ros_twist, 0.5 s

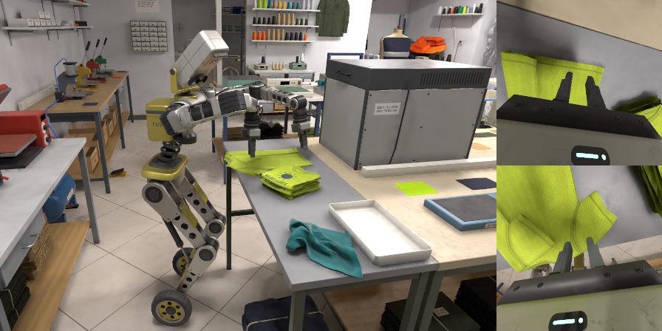R 346 -81 939, 1 -5 -100, 31 -95 5, 28. L 584 64 935, 20 -8 -98, 29 -95 14, 26. Base. Camera 456 -1490 1457, -8 92 -38, 100 10 2

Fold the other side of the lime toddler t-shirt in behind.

right_twist: {linear: {x: 0.057, y: -0.091, z: -0.035}, angular: {x: 0.06, y: 0.02, z: 0.01}}
right_gripper: {position: 0.028}
left_twist: {linear: {x: 0.027, y: -0.081, z: -0.040}, angular: {x: 0.20, y: 0.03, z: 0.03}}
left_gripper: {position: 0.026}
cmd_vel: {linear: {x: 0.000, y: 0.000}, angular: {z: 0.000}}
